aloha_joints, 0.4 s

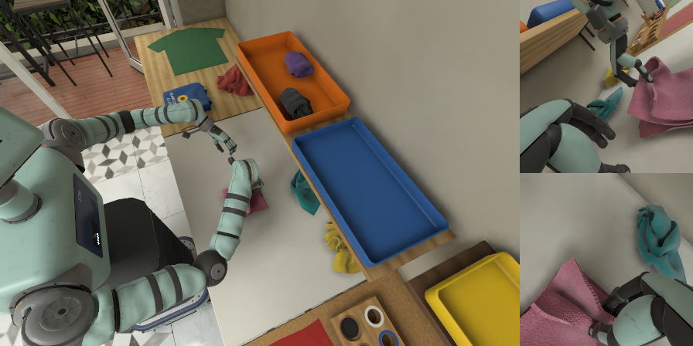R joints 66 10 -43 68 76 -111 92, 533 33 860, -42 9 -90, 91 0 -42, 1, tips 14 33 103, 19 47 104, 3 46 103. L joints 27 48 -13 105 92 -70 3, 513 212 903, 12 -24 -96, -68 68 -25, 30, tips 12 -18 104, 18 -61 105, 3 -61 105. Torso joints 244. Base. Camera 405 -358 1696, 21 46 -86, 92 -39 1
[0.477, 0.832, -0.234, 1.841, 1.597, -1.219, 0.049, 0.38, 0.012, -0.018, 0.104, 0.018, -0.061, 0.105, 0.003, -0.061, 0.105, 1.155, 0.176, -0.751, 1.179, 1.334, -1.941, 1.603, 0.02, 0.014, 0.033, 0.103, 0.019, 0.047, 0.104, 0.003, 0.046, 0.103, 0.244, 0.000, 0.000, 0.000]

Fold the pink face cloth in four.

[0.477, 0.832, -0.234, 1.842, 1.597, -1.218, 0.049, 0.38, 0.012, -0.018, 0.104, 0.018, -0.060, 0.105, 0.003, -0.060, 0.105, 1.209, 0.106, -0.735, 0.919, 1.331, -1.837, 1.434, 0.00, 0.016, 0.051, 0.095, 0.017, 0.036, 0.100, 0.004, 0.043, 0.102, 0.244, 0.000, 0.000, 0.000]
